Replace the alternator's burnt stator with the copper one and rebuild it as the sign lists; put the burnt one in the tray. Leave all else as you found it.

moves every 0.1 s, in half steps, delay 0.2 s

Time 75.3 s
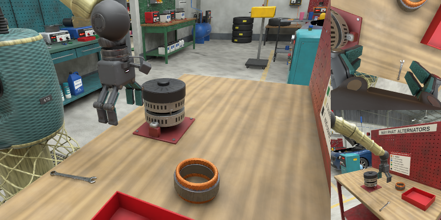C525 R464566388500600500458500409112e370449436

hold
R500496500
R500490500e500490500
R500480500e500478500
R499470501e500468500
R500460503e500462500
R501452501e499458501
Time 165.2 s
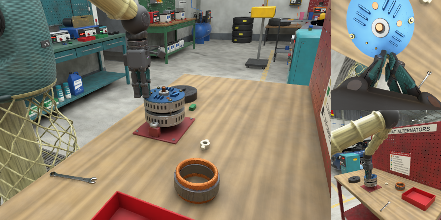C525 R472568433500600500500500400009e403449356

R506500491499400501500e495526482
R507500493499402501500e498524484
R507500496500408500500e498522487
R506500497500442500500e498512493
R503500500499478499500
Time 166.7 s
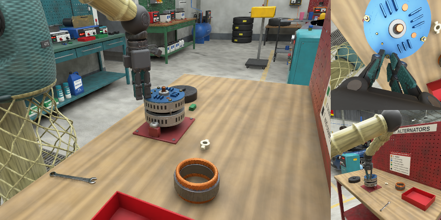C525 R472568433500600500515500401017e403449357

R504500510500604500500e512468531
R506500508500602500500e510468532
R506498508500594500500e509470531
R503500506499558499500e506482520
R501500501499514499489
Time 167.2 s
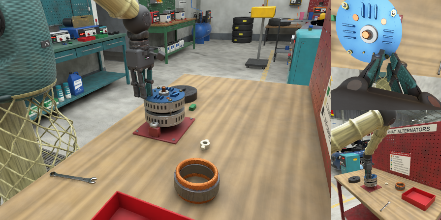C525 R473568435500600500428500431017e406440365

R497500497500462500500
R494498494501420501500e490526470
R493498493500400500500e488534463
R494498492500398500500e488534466
R496498490499396501500e490532470
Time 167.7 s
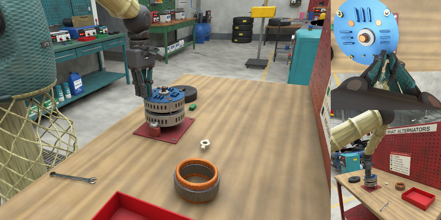C525 R473568435500600500445500417009e405444361

R498498490499396501500e491532472
R501498490500398500500e491526478
R503498491500400500500e494526480
R504498493499400501500e495526482
R506498494499400501500e497526483
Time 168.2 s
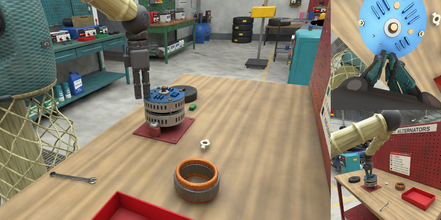C525 R472568432500600500529500404009e402451355

R506500494500406500500e496520487
R503500497499442499500e498510493
R500500500499486499508
R496500504500538500500
R492498506500580500500e502480513
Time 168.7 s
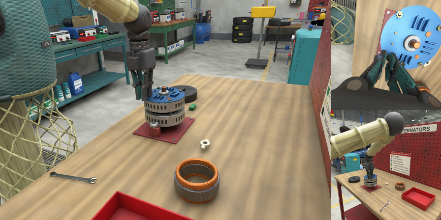C525 R474568431501600500589500455009e401457351

R493498507499596499500e503478514
R493500510500600500500e505476518
R496500510500602500500e507474521
R500498511500602500500e509472522
R500498511500604500500e509470525
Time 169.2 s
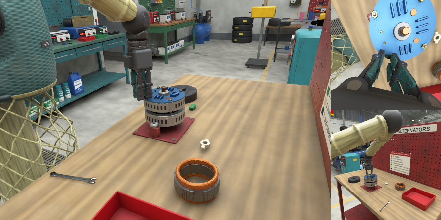C525 R472568432500600500543500410017e402452354

R502498513500604500500e510470530
R503500511500604500500e510470530
R504500510499602499500e512468531
R506500508499594499500e510470530
R504498504500558500500e506480520
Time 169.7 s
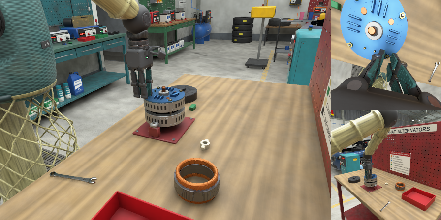C525 R473568435500600500441499419017e405442363

R501500501501516499489
R497500497500462500500
R493500493500420500500e490528470
R494498492500400500500e487536462
R496498490500396500500e488536466
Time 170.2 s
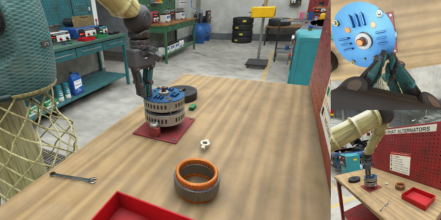C525 R473568436500600499424500435009e406440365

R497498492499394501500e490532470
R498498490499396501500e491530475
R501498490499398501500e492528476
R503500491500398500500e494526480
R504500493500400500500e494524483
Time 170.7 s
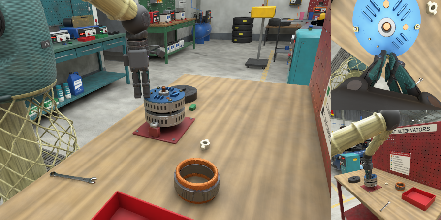C525 R472568433500600500520500402009e402451355

R506500494500400500500e495524485
R507498496500408500500e498522487
R504500499499442499500e498514490
hold
hold
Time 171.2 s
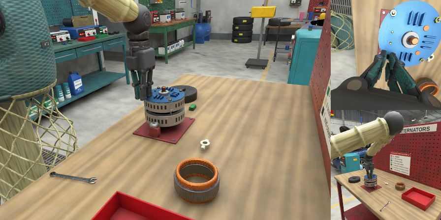C525 R474568431500600501585500448009e401456351

R499500501500500500500
hold
hold
R496500504500542500508
R492500506500584500500e502480513
R493498507500598500500e503478514
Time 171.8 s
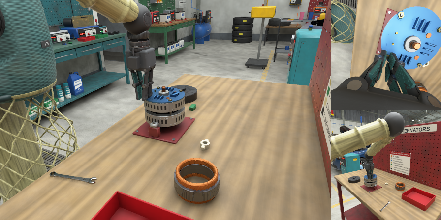C525 R474568431501600500590499456009e401457351

R494498509500598500500e505476515
R496498510500600500500e507474521
R499500513500604500500e509472522
R500500511500604500500e509472525
R503498511500604500500e509470525
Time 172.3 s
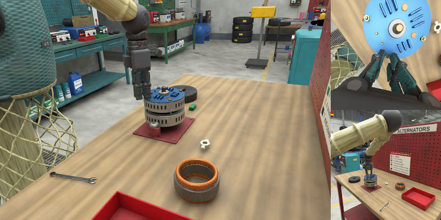C525 R472568432500600500525500403017e402451355

R503498511500604500500e510470530
R504498510499602499500e512468534
R506500508499594499500e510468532
R506498506500560500500e506480520
R501500501500514500489e500496503
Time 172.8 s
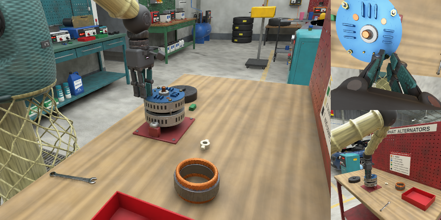C525 R473568435500600499434499425017e405443363

R497500497500460500500
R493500493500420500500e490526470
R493500493500402500500e488534463
R494500492500398500500e488534466
R496500490501396501500e490532470
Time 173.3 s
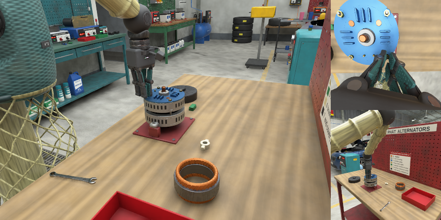C525 R473568435500600499445500417009e404445361

R498500490499394501500e491530472
R501500490499398501500e492528476
R503500491499400501500e494526480
R504500493500400500500e494524483
R506500491500400500500e495524485
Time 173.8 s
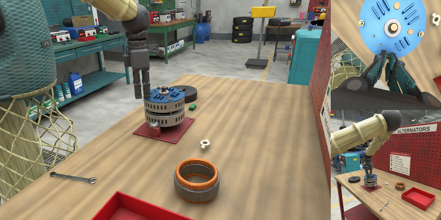C525 R473568432500600500537500407009e402453353

R506500494500408500500e498522487
R503500497499442499500e498512493
R500500500499486499510
R496500501499538499508
R493500504500578500500e503482511
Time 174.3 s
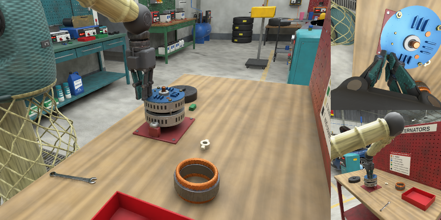C525 R474568431500600501589500454009e401457351

R493498510500596500500e504482513
R495498511500600500500e507478518
R496500510500602500500e507474521
R497498511500602500500e509470525
R500498511500604500500e509472525
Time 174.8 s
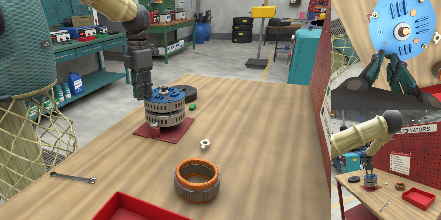C525 R473568432500600500534500406017e402451355

R503498511500604500500e510470527
R503500511500604500500e512472528
R504500510500604500500e512468531
R506500508500594500500e509470531
R506498506499558499500e506480520
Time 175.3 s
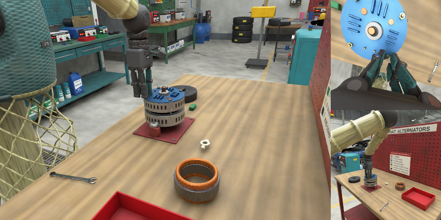C525 R473568435500600500441499419017e405443363

R500500503500514500489e500496503
R497498497500462500500
R493500493500420500500e490526470
R494498492500400500500e488534463
R496498490500396500500e488534466
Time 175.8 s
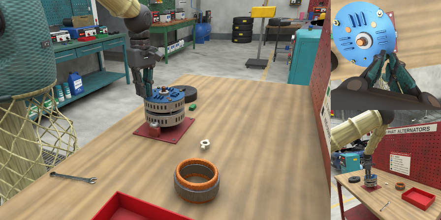C525 R473568435500600499430499429009e405443362

R498496490500398500500e488530472
R498496490499396501500e490530473
R501498490499396501500e491526478
R503498491500398500500e491528478
R504498493500400500500e493528479
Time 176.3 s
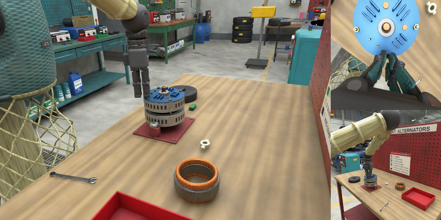C525 R472567433500600500519500402009e402451355

R506498494500402500500e497522486
R508500494500408500500e498520490
R506500497500442500500e498512493
R500500500500478500500
hold
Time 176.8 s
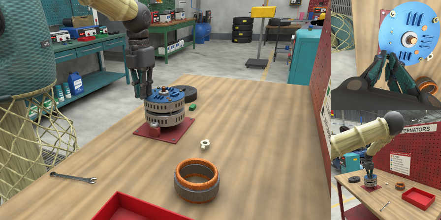C525 R474567430500600500588500452009e401457351

hold
hold
R497482500500502500500
R491468497500504500500
R476472488500514500500
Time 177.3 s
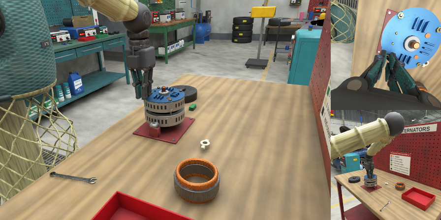C525 R474567430500600500590500456009e401457350

R459490480499526501500e463500475
R449510473499534501500e458510468
R446528470500536500500
R444548471500536500500
R444568474500534500500e475530474
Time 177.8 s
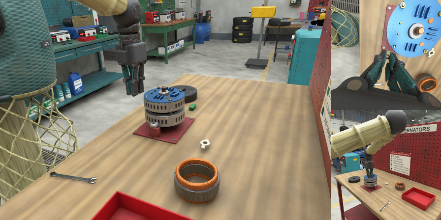C525 R466563426500600500581500441009e392456345

R447582474500532500500e483538475
R451588473499532501500e488540478
R456590477500528500500e495540485
R464590482500522500500e504542487
R476574491500514500500e511536494
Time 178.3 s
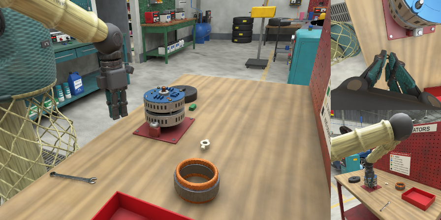C525 R450584418500600500556500417009e386466337

R486558495500508500500e514526500
R494540497499504499500e514518503
R497524500
R499512501500500500500
hold
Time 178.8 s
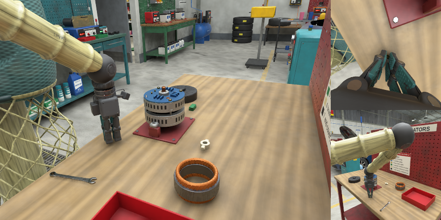C525 R446601416500600500547500412009e389473337

hold
R500500500
hold
hold
hold
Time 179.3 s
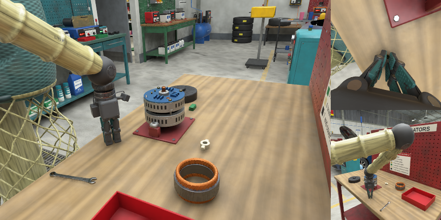C525 R446601416500600500547500412009e389473337

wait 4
R500500500500500500512
hold
hold
hold
R500498503
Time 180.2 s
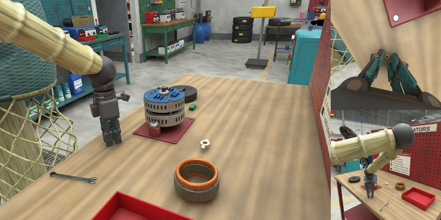C525 R446601415500600500547500412021e388473337

R500482503
R503460503
R514434503500498500500e479472499
R528416505500494500497e480466500
R543408508500492500500e489460509
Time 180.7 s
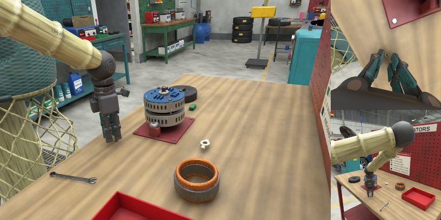C525 R447593416500600500547500412021e386469337

R552410509499490501500e500460514
R561412509499488501500e510466518
R567420509500488500500
R577434510500486500500
R588448510500484500500e545474537
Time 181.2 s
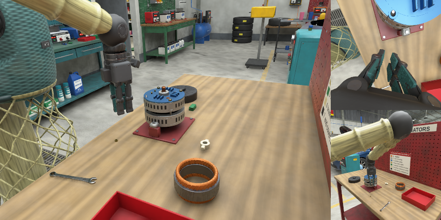C525 R461569417500600500556500417018e386459340

R598468511500482500500e556488540
R599486512500482500500e563500541
R592496511499482499500e562504540
R577506510499486499500e553508534
R548522508500490497500
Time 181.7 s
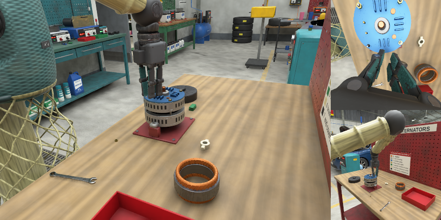C525 R484562420499600500567500426018e398456349

R524532504
R508532500
R501522499
R497512500500500500500
hold
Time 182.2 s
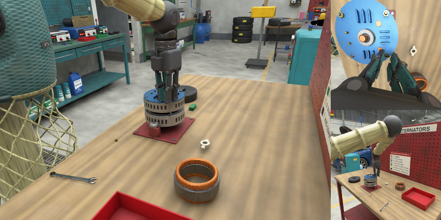C525 R494568421501600500572500430018e407459355

R499504501
hold
hold
R499504501500500500488
hold
hold
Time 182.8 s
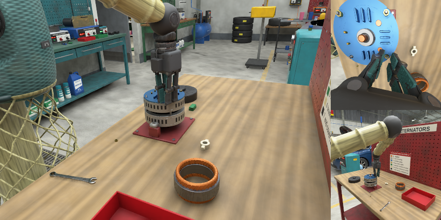C525 R494568421500600500572500430015e407459355

hold
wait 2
R503502497500458500500e501516493
R507502496500416500500
R508502497500402500500e501524490
R510502498499400499500e503524491
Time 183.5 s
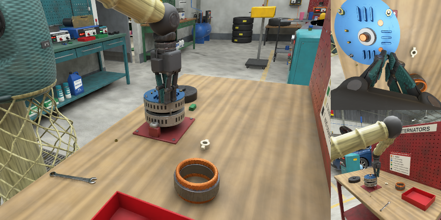C525 R494568421500600501585500447009e407461354

R508502500499400499500e504524493
R510502501500398500500
R510502504500396500500e506520497
R509502506499394499500e506522497
R507502507499396499500e506520497
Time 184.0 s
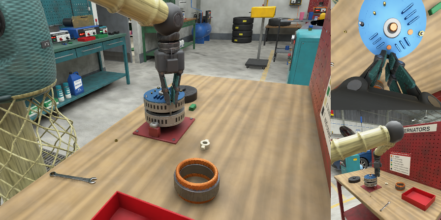C525 R497568420500600501596500528009e408466352

R506502508500396500500e507518498
R504502510500406500500e507518498
R503502506500440500500e504512499
R500502503500484500510
R499502496500538500508
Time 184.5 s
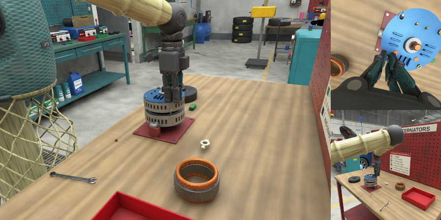C525 R499568422500600500528500596009e410471352

R496502493501578499500e493490499
R494502492501598499500e491490497
R493502493500604500500e494488500
R491502494499604499500e496482504
R489502497499604499500e494476506
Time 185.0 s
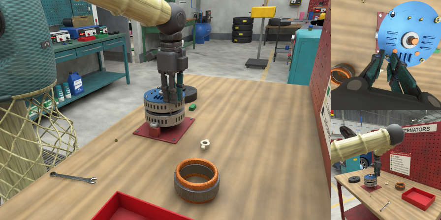C525 R498568421500600501574499567017e408468352

R489502500500604500500e497480506
R492502503500602500500e499482507
R492502503500602500500e500480508
R490502504500600500500e500476511
R492502506500594500500e502476513
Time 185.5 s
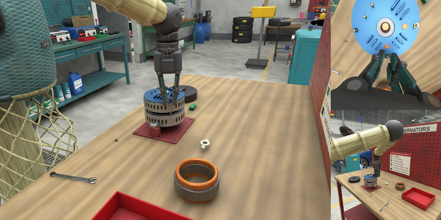C525 R495568420501600500598500478017e407463353

R494502506500558500500e502488507
R500502503500514500489e501498501
R504502499500462500500
R508502497499422501500e501518493
R508502497499402501500e503530489
